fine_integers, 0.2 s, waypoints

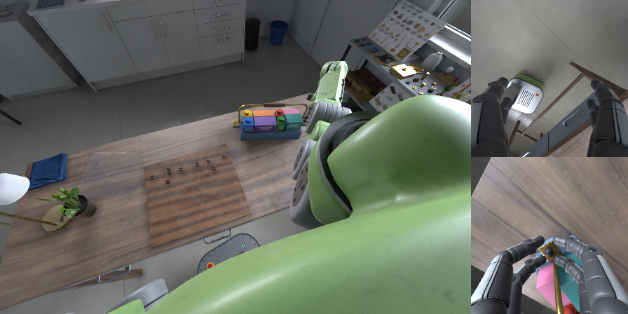R 440 -670 102, 0 0 -100, -53 85 0, 13, tips 18 -15 146, 18 14 146, -18 14 146, -18 -14 146. L 64 596 125, 0 0 -100, 89 45 0, 126, tips 18 74 147, 18 -74 147, -18 -74 147, -18 74 147. Base. Head -30 60. Camera 90 -34 788, 43 -25 -87, -50 -87 0
44037,-66972,10182,8694,-30187,-17,1252,1836,-1491,14622,1842,1361,14607,-1842,1399,14587,-1842,-1375,14614,6361,59604,12498,-16476,-26745,-15,12610,1842,7400,14657,1842,-7407,14654,-1842,-7407,14654,-1842,7408,14654,0,0,0,-5230,10468

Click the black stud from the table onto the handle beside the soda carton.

44045,-66987,10176,8692,-30184,-22,2393,1836,-1959,14655,1842,1994,14679,-1842,2087,14677,-1842,-2107,14690,6386,59584,12504,-16481,-26757,-4,12610,1842,7400,14657,1842,-7408,14653,-1842,-7408,14653,-1842,7408,14653,-15,18,-1,-5227,10463
